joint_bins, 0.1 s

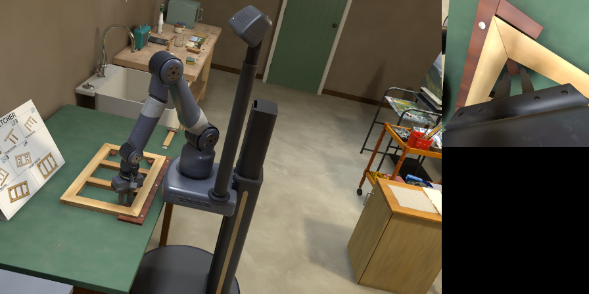R joints -44 42 117 -4 22 -87, 291 218 19, 2 -2 -100, 71 70 0, 22. Torso joints 538. Base. Camera -11 1493 1002, -1 -89 -46, -98 -9 20

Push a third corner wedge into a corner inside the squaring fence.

128 128 128 128 128 128 87 128 128 128 128
